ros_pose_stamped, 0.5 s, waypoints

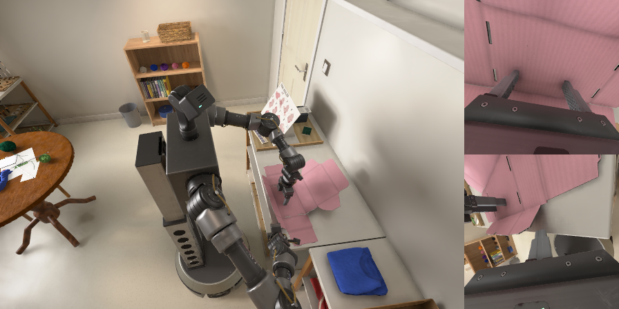R 372 -209 29, 24 62 -75, -3 -76 -64, 0. L 477 -15 16, -10 0 -99, -3 -100 0, 88. Base. Camera 107 -677 1127, 10 69 -72, 98 -20 -5
right_pose: {position: {x: 0.3722, y: -0.2088, z: 0.0294}, orientation: {x: -0.933, y: 0.056, z: -0.107, w: 0.338}}
right_gripper: {position: 0.0000}
left_pose: {position: {x: 0.4775, y: -0.0147, z: 0.0157}, orientation: {x: -0.999, y: 0.016, z: 0.050, w: 0.001}}
left_gripper: {position: 0.0878}
base: {forward: 0.0000, left: 0.0000, turn_left: 0.000}

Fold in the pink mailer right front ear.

right_pose: {position: {x: 0.4097, y: -0.1979, z: 0.0403}, orientation: {x: -0.934, y: 0.040, z: -0.102, w: 0.341}}
left_pose: {position: {x: 0.4767, y: -0.0138, z: 0.0095}, orientation: {x: -0.998, y: 0.018, z: 0.053, w: 0.001}}
left_gripper: {position: 0.0880}
